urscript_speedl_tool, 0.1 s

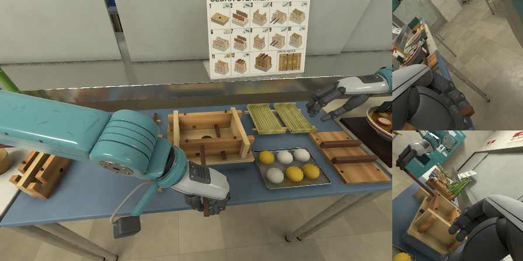R 340 289 357, -41 91 4, -91 -41 9, 30, tips 15 24 125, 24 70 126, 6 69 126. L 22 357 136, 3 100 -1, -100 3 -9, 7, tips 14 -35 125, 24 -56 126, 6 -58 125. Base. Head -5 45. Camera 496, 0 70 71, 100 0 0

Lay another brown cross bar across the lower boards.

speedl(in_tool([0.000, 0.000, 0.000, 0.00, 0.00, 0.00]), a=5) # right
rq_move(174) # right
set_thumb([0.000, 0.000, 0.000]) # right
set_index([0.000, 0.000, 0.000]) # right
set_middle([0.000, 0.000, 0.000]) # right
speedl(in_tool([0.000, 0.005, 0.146, 0.00, 0.00, 0.00]), a=5) # left
rq_move(255) # left
set_thumb([0.000, 0.000, 0.000]) # left
set_index([0.000, 0.000, 0.000]) # left
set_middle([0.000, 0.000, 0.000]) # left
set_base([0.000, 0.000, 0.00])
set_head([0.00, 0.00])
